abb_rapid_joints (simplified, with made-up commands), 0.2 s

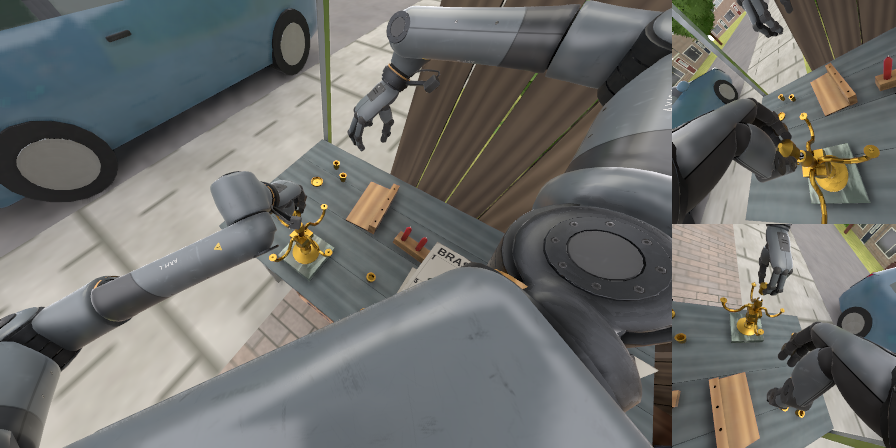R joints 81 87 -84 98 129 -66 -60, 539 -313 346, -7 -13 -99, 17 98 -14, 46, tips 17 15 124, 26 78 125, 6 78 125, -13 40 67. L joints 44 40 -66 128 29 -74 50, 444 -51 269, -1 0 -100, -76 64 0, 23, tips 17 -28 123, 25 -68 124, 6 -67 124, -14 -43 56. Torso joints 752. Base. Head -23 59. Camera 113 -27 751, 47 -20 -86, -39 -92 0
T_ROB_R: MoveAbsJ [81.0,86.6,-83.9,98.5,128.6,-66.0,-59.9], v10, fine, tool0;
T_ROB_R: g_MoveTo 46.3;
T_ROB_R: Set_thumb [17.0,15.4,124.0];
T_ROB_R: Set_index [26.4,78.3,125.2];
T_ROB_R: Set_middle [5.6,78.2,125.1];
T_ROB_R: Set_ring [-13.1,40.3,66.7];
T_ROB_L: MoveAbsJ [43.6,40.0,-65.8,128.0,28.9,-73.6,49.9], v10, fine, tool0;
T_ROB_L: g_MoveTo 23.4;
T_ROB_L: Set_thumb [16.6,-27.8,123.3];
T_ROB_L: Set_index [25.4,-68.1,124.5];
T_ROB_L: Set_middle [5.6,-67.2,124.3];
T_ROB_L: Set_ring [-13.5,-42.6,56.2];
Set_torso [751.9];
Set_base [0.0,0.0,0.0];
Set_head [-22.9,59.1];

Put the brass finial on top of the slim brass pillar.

T_ROB_R: g_MoveTo 46.2;
T_ROB_R: Set_thumb [16.9,15.7,124.0];
T_ROB_R: Set_index [26.6,78.5,125.2];
T_ROB_R: Set_middle [5.6,77.9,125.0];
T_ROB_R: Set_ring [-13.1,40.2,66.8];
T_ROB_L: MoveAbsJ [42.6,40.1,-65.9,127.3,28.2,-71.7,49.7], v40, fine, tool0;
T_ROB_L: g_MoveTo 8.4;
T_ROB_L: Set_thumb [17.5,-37.0,120.9];
T_ROB_L: Set_index [25.5,-63.0,123.3];
T_ROB_L: Set_middle [5.6,-62.9,122.7];
T_ROB_L: Set_ring [-13.4,-42.5,56.4];
